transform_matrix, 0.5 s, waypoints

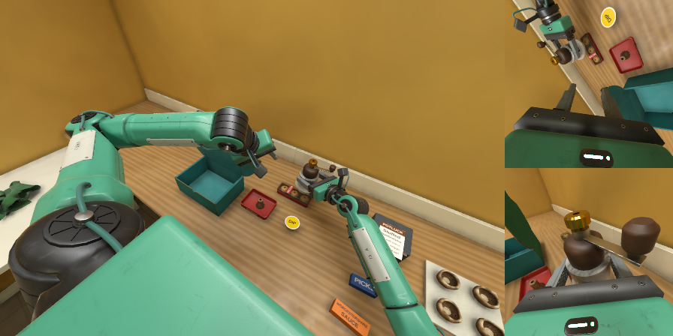R 666 180 137, 44 86 -25, 89 -45 0, 73. L 493 277 297, 59 -8 -81, -58 65 -49, 50. Base. Head 37 44. Camera 122 52 688, 57 42 -70, 60 -80 0
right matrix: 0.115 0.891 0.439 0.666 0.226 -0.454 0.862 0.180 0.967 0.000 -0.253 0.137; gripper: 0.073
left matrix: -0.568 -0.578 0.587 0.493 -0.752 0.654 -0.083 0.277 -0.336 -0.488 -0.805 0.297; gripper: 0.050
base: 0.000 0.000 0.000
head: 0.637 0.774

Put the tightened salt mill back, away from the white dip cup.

right matrix: 0.175 0.720 0.671 0.762 0.179 -0.694 0.698 0.144 0.968 -0.002 -0.250 0.108; gripper: 0.065
left matrix: -0.568 -0.577 0.587 0.492 -0.752 0.654 -0.084 0.277 -0.335 -0.489 -0.805 0.297
